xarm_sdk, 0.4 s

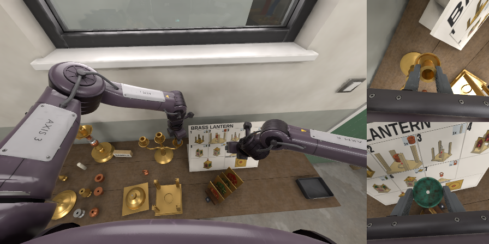R 451 -236 1034, 46 -2 -89, -4 -100 0, 57. L 522 43 993, 0 0 -100, -84 -54 0, 27. Base. Camera 134 1 1605, 64 2 -77, 2 -100 0
right.set_servo_cartesian([450.8, -236.0, 1034.2, 179.7, -27.4, -2.1])
right.set_gripper_position(439)
left.set_servo_cartesian([522.0, 43.0, 992.8, 179.9, -0.1, -57.5])
left.set_gripper_position(208)
base.move(0.0, 0.0, 0.0)

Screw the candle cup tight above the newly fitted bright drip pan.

right.set_servo_cartesian([451.2, -236.2, 1035.0, 179.8, -27.5, -2.1])
right.set_gripper_position(340)
left.set_servo_cartesian([522.4, 42.9, 993.0, 179.9, 0.0, -108.5])
left.set_gripper_position(0)
